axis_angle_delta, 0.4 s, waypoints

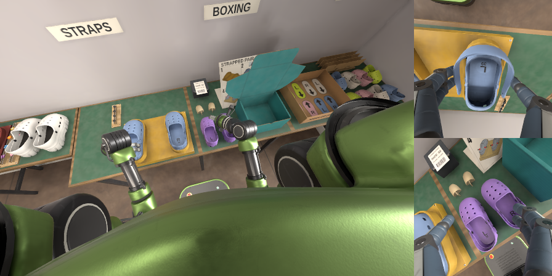R 447 -187 962, 54 -12 -84, -51 -84 -21, 105, tips 0 -62 145, 12 60 147, -12 60 147. L 412 328 936, 24 0 -97, 1 100 1, 92, tips 0 55 146, 12 -53 147, -12 -55 147. Base. Camera 89 -15 1620, 39 -10 -92, -25 -97 0

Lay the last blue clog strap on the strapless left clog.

right position: 0.0 0.0 0.0; gripper: 10.5; thumb: 0.0 0.1 0.0; index: 0.0 0.0 0.0; middle: 0.0 0.0 0.0
left position: 0.0 0.1 -0.4; rotation: -0.46 -0.84 0.30 0.2; gripper: 7.7; thumb: 0.0 -1.8 0.0; index: 0.0 1.3 0.0; middle: 0.0 1.6 0.0
base: 0.0 0.0 0.0
